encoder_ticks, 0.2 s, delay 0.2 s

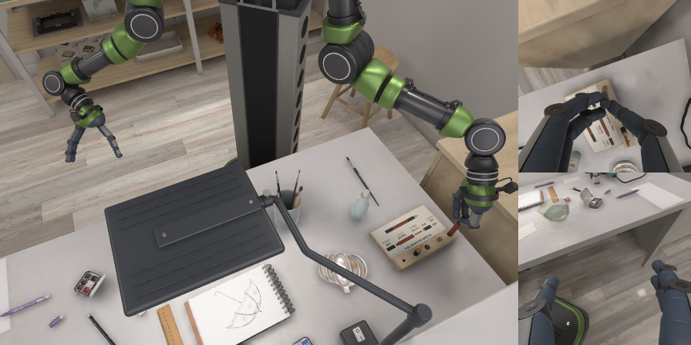R joints 58 1 65 43 -110 -14, 380 -369 94, 66 35 -67, 45 -89 -3, 126, tips 0 -75 146, 12 74 147, -12 74 147. L joints 77 5 80 33 -60 111, 225 666 125, -6 11 -99, 93 36 -2, 2, tips 0 11 145, 12 -12 147, -12 -5 145. Torso joints 797. Base. Camera 829 384 922, -55 -25 -80, -38 93 -3
2704,2062,2786,2533,796,1893,126,0,-75,146,12,74,147,-12,74,147,2923,2101,2957,2420,1370,3311,2,0,11,145,12,-12,147,-12,-5,145,797,0,0,2048

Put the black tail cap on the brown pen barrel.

2704,2062,2785,2533,796,1893,126,0,-75,146,12,74,147,-12,74,147,2923,2101,2957,2420,1370,3311,6,0,14,145,12,-15,147,-12,-7,145,797,0,0,2048
